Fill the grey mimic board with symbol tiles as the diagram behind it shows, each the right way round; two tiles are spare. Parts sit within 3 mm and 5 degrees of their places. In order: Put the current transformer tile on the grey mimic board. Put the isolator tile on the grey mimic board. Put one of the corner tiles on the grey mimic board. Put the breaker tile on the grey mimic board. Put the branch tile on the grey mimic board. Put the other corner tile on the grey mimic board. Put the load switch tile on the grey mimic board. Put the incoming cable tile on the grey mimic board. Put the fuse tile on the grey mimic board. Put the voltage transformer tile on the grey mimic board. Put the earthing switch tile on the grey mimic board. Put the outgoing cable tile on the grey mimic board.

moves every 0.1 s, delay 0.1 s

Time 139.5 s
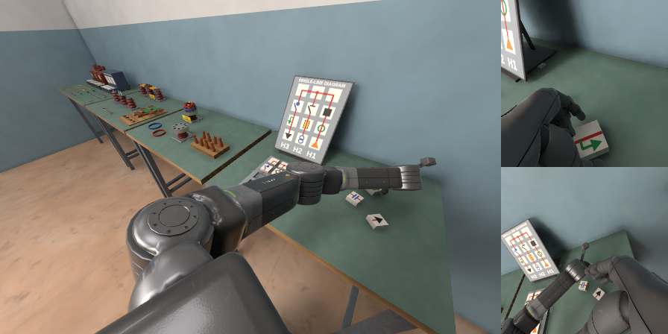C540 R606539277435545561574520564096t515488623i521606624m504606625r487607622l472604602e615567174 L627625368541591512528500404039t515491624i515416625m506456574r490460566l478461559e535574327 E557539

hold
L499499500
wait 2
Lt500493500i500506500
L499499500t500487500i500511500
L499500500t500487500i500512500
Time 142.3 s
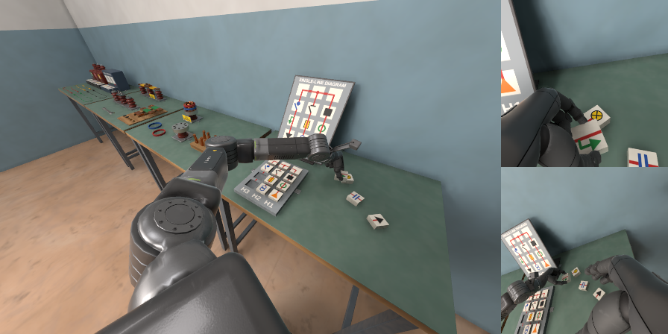C540 R606538277435545561574520564096t515488623i521606624m504606625r487607622l472604602e616567174 L588611375544586475448502415024t515480624i515427625m506455563r490457556l478458551e473568357 E557539

L467498507500521499500
L467499507500521499500
L467498507501521499500
L467499506501521500500
L468498505501521500500
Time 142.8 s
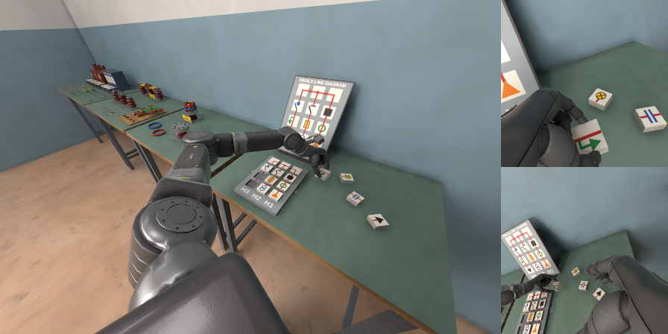C540 R607538277435545561574520564096t515488623i521606624m504606625r487607622l472604602e616567174 L571612379534586462421504438024t515480624i515427625m506455563r490457556l478458551e461565356 E557539

L468499505501522500500
L468498505501522499500
L467497505502522499500
L467498504502522500500
L467498504503521500500
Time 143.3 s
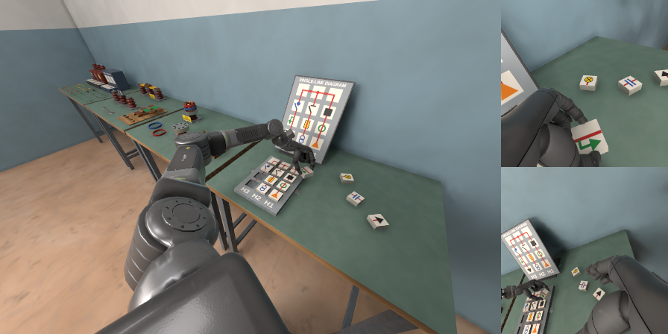C540 R607538277435545561574520564096t515488623i521606624m504606625r487607622l472604602e616567174 L554611382519587454405505471024t515480624i515427625m506455563r490457556l478458551e458566356 E557539

L468499504503521500500
L467498505503521500500
L468498505503522500500
L468498505504521500500
L468498504504521499500e506495502
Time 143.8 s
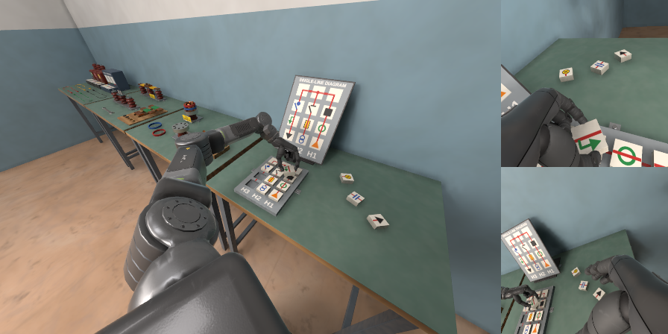C540 R607538277435545561574520564096t515488623i521606624m504606625r487607622l472604602e616567173 L538611385502589455400506507024t515480624i515427625m506455563r490457556l478458551e460566356 E557539

L467498504504521499500
L467498504503521499500
L467500504503521499500
L468502504504520498500
L469506503504519498500
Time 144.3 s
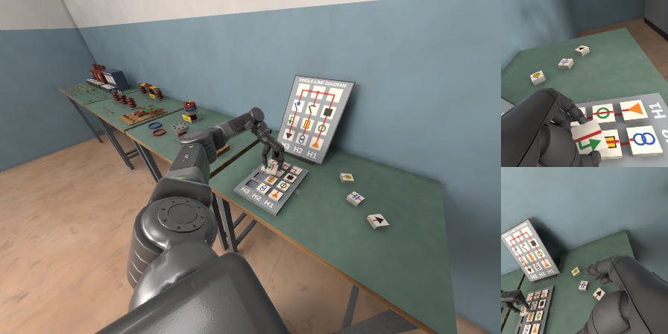C540 R607538277435545561574520564096t515488623i521606624m504606625r487607622l472604602e616567173 L521612388490592462410507542024t515480624i515427625m506455563r490457556l478458551e463565357 E557539

L474511502503516498500
L481515501502512499500
L489514500501508499500
L495510500
L498505499
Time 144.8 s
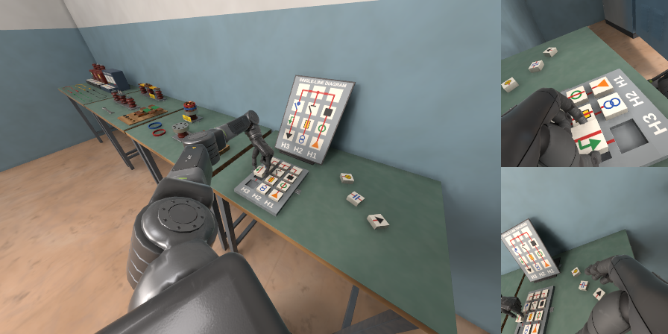C540 R607538277435545561574520564096t515488623i521606624m504606625r487607622l472604602e616567173 L511618390485594468421508561024t515480624i515427625m506455563r490457556l478458551e465567357 E557539

hold
hold
hold
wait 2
L501498498
hold
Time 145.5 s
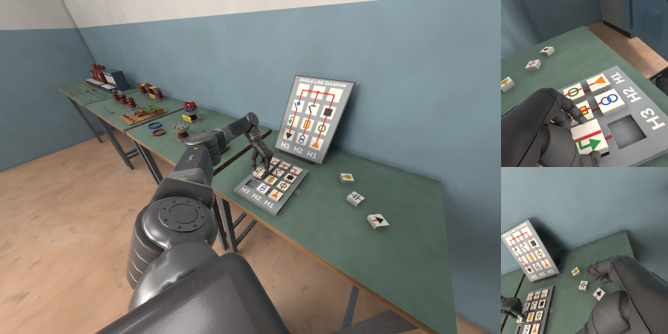C540 R607538277435545561574520564096t515488623i521606624m504606625r487607622l472604602e616567173 L510619390485594468421508561024t515480624i515427625m506455563r490457556l478458551e465567357 E557539

hold
hold
L500502499
L500505499500500499500
L498505499
L497503499
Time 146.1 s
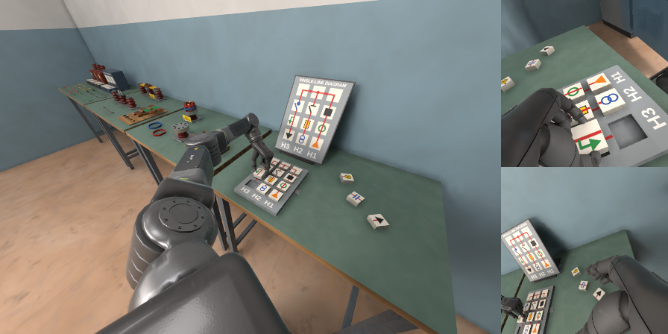C540 R607538277435545561574520564096t515488623i521606624m504606625r487607622l472604602e616567173 L511621390486594468421509561024t515480624i515427625m506455563r490457556l478458551e466568356 E557539

L497502499499500503500
L499502499499500506500
L502503499499500508500t503482496
L504504499499500508500
hold
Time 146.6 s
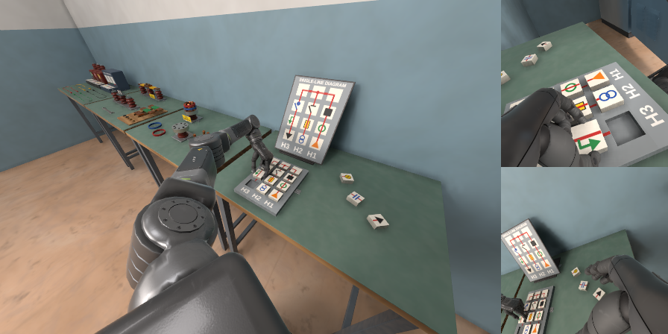C540 R607538277435545561574520564096t515488623i521606624m504606625r487607622l472604602e616567173 L510623390479592467421504561024t515480624i515427625m506455563r490457556l478458551e471568357 E557539

L501500498500500502500
hold
hold
hold
L499498499t501490498i501509498
Lt501500500i500500501
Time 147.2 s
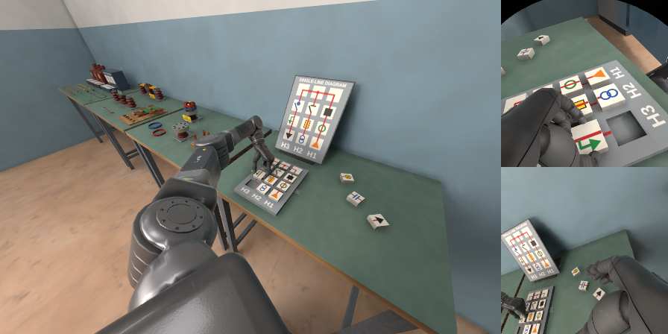C540 R607538277435545561574520564096t515488623i521606624m504606625r487607622l472604602e616567173 L511623390476591466421501561024t515480624i515427625m506455563r490457556l478458551e472568357 E557539

L499497499t500501500i500499500
L500496498t500502500i500499500
L500492498t500502500i500499499
L500487498
L502481497499498500500i500499500
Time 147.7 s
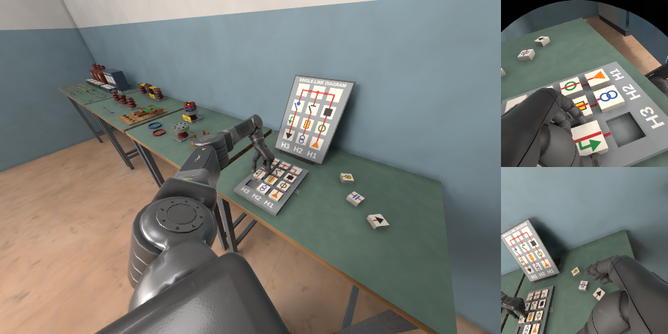C540 R607538277435545561574520564096t515488623i521606624m504606625r487607622l472604602e616567173 L511621390476591466420501561028t515483624i515424625m506455563r490457556l478458551e471567357 E557539

L506478495499496501500i500499500m500501505r500502503l500501501
L512480491499491501500m500500506r500502506l501502505
L517484488498487501500m500500506r500502506l501501504
L521491484496483502500m500500506r500500503l500501503
L525495482496480502500m500501505r500500502l501502503e479496497
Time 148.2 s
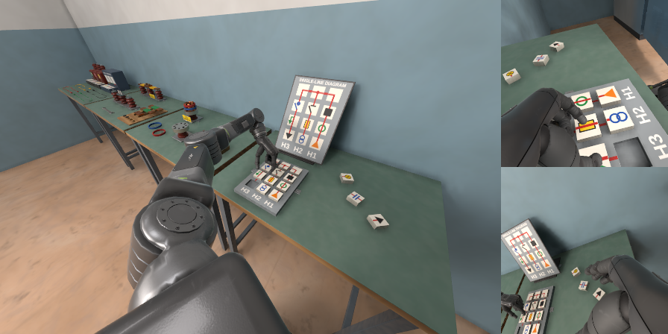C540 R607538277435545561574520564096t515488623i521606624m504606625r487607622l472604602e616567173 L518613386480589459411501546029t515483624i515423625m506456570r490460562l478460555e464566357 E557539

L526499481496479502500r500500502
L526499481496479501500m500500502r500500502l501501502
L526499480496479500500r500500502l500500501
L526499481497478500500r500500502l500499501
L525499481497479500500
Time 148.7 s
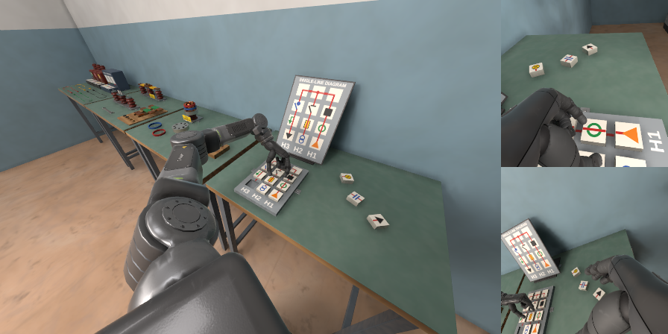C540 R607538277435545561574520564096t515488623i521606624m504606625r487607622l472604602e616567173 L531613376495586449401501512029t515483624i515423625m506456574r490460565l479462558e454564355 E557539

L526499481497479500500l500499501
L526498480497479499500
L526499480497479499500l500500501
L525499480497479499500
L526500480498479500500
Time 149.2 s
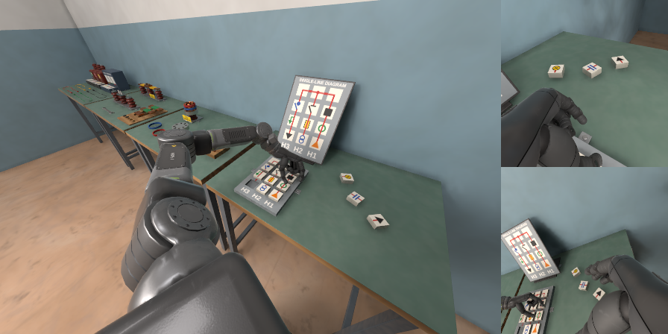C540 R607538277435545561574520564096t515488623i521606624m504606625r487607622l472604602e616567174 L545613367514583446403501476029t515483624i515423625m506456574r490460566l478461559e447561353 E557539

L526499480498478500500
L526499480499478499500
L525498480499479499500
L525498480499480499500
L525498479499481499500
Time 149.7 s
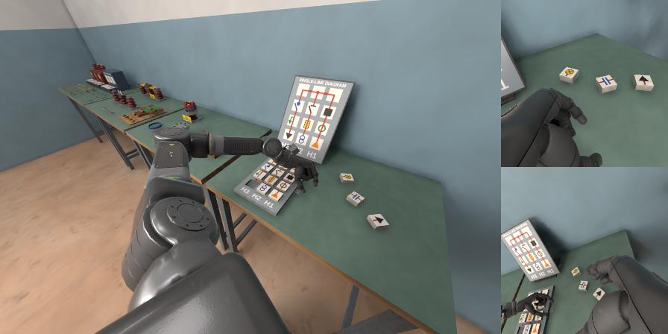C540 R607538277435545561574520564096t515488623i521606624m504606625r487607622l472604602e616567174 L557613358531582451416500446029t515483624i515423625m506456574r490460566l478461559e446560353 E557539

L525499480499481500500
L525499480500480500500
L526499481500479500500
L527498480501478500500
L527498480501478500500
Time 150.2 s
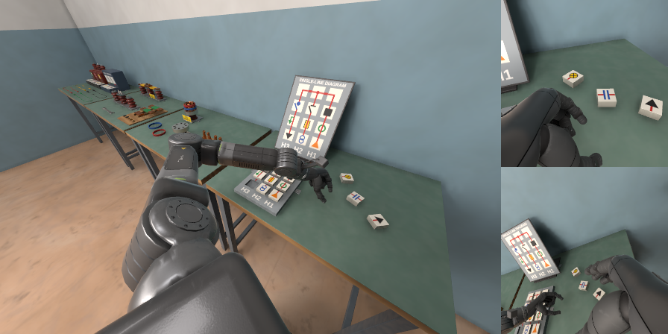C540 R607538277435545561574520564096t515488623i521606624m504606625r487607622l472604602e616567174 L572613348547581465441500419029t515483624i515423625m506456574r490460566l478461559e456568355 E557539

L527498480501478500500
L527499480500478500500
L527499479500479501500
L528498478501479502500e559524490
L527500479501479502500e561520486
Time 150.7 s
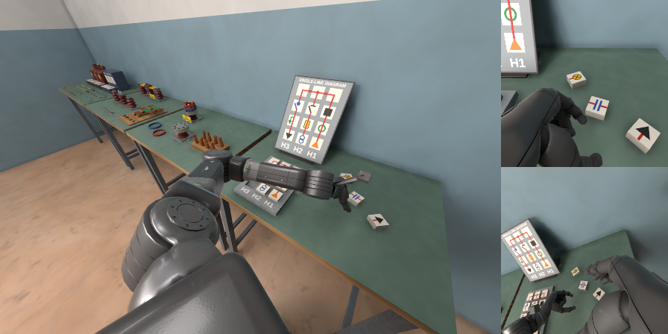C540 R607538277435545561574520564096t515488623i521606624m504606625r487607622l472604602e616567174 L586613339555582485474500403029t515483624i515423625m506456574r490460566l478461559e480582353 E557539

L527501479501479502500e562518481
L525504480500480502500e556516478
L523504482500482502500
L517504486500487501500
L510504491501491501500
